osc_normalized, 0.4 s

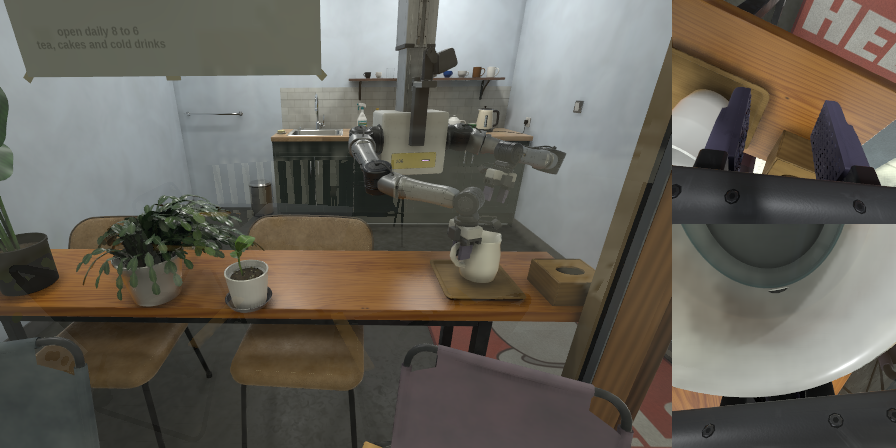R 658 -42 110, 0 0 -100, 98 17 0, 18. L 421 198 203, 9 -20 -98, 0 98 -20, 48. Base. Camera 1534 -568 601, -92 13 -38, 15 99 -1

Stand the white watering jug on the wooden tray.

[0.025, -0.007, -0.049, 0.000, 0.000, 0.000, 1.00, 0.000, 0.000, 0.000, 0.000, 0.000, 0.000, -0.02, 0.000, 0.000, 0.000]
